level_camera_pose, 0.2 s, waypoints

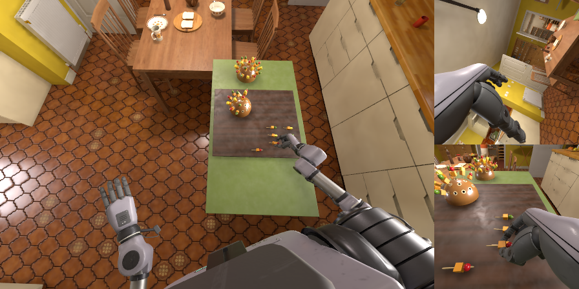R 340 782 266, -53 85 7, 33 13 93, 1, tips 14 36 123, 21 59 125, 5 46 63, -12 43 55, -28 40 51. L -355 580 -4, -63 61 49, -1 62 -78, 96, tips 15 12 123, 26 -105 124, 5 -106 125, -16 -106 122, -40 -102 103. Base. Camera 840, 0 95 31, 100 0 0
R585696316447585507533513593001t500500500i500500500m500500500r500500500l500500500 L411645249437561549499562422096t500500500i500500500m500500500r500500500l500500500 B500500500

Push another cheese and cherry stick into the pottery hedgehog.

R587697310444582508536516592000t504509497i499491496m500500499l500499501
